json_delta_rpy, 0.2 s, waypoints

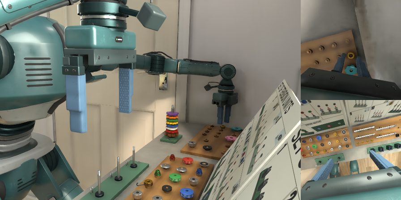R 379 -174 235, 0 0 -100, 0 -100 0, 110. L 450 600 43, -1 -1 -100, 50 87 -1, 34. Base. Camera 589 -485 326, -40 90 -19, 91 41 2

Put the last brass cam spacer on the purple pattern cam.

{"right": {"position": {"x": 0.1, "y": 0.1, "z": 0.0}}, "left": {"position": {"x": 0.0, "y": 0.0, "z": -16.0}, "grip": 0.08}, "base": {"forward": -0.5, "left": 0.0, "turn_left": 0.0}}
